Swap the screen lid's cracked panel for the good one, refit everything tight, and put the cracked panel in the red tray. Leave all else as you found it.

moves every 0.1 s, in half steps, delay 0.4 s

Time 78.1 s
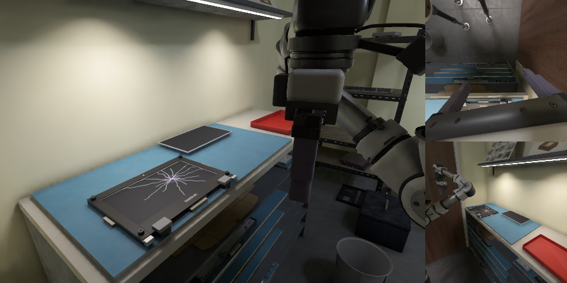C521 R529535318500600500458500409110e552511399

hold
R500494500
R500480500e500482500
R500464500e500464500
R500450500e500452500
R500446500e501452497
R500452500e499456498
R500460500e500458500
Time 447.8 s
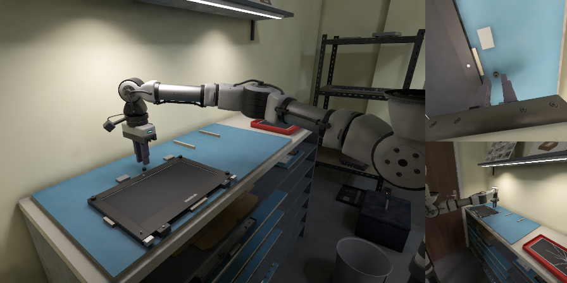C521 R440584422500600500420500560022e530533416

hold
hold
R502500499500500500478
hold
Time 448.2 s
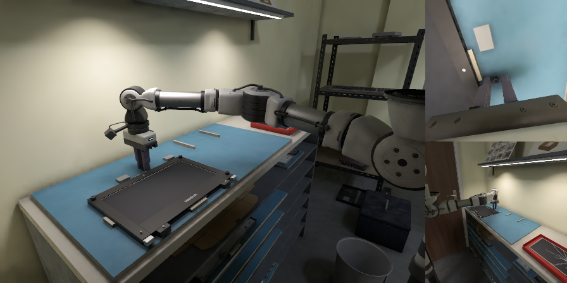C521 R440587422500600500420500560022e530534416

hold
hold
hold
hold
R500496500
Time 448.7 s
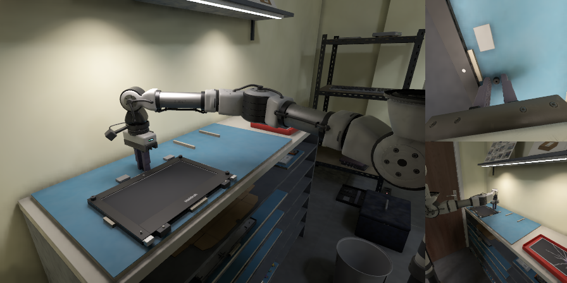C521 R440587422500600500420500560012e530534416

R500480500
R501460493500492500500
R510454463500464500500
R519462427498430501500
R528478398500402500500
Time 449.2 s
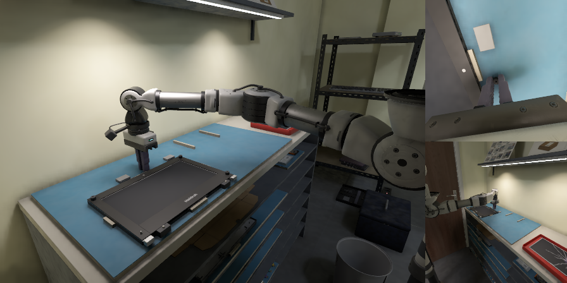C521 R440587422500600500420500561011e530534416

R533490384500388500500e516506514
R535498376500382500500e509510509
R535500376499380498500
R534500374499378498500
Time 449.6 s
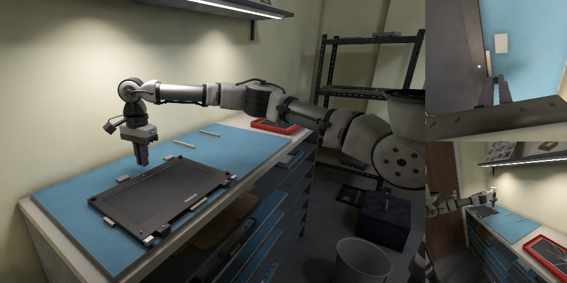C521 R442579412499600500405499532011e534530418

R534500374499380498500
R535500376499380498500
R535500379499382498500
R533498384499388498500
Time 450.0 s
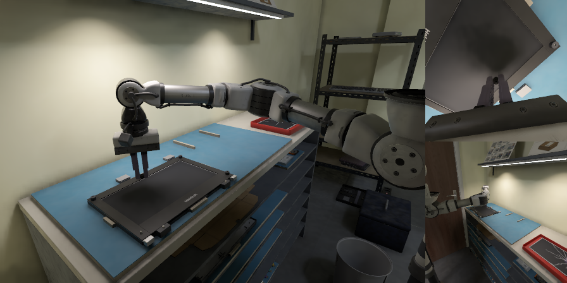C521 R449578388499600501412500452011e534531419

R529500395500398500500
R523498418500420500500
R515500441500442500500
R509500464499464498500
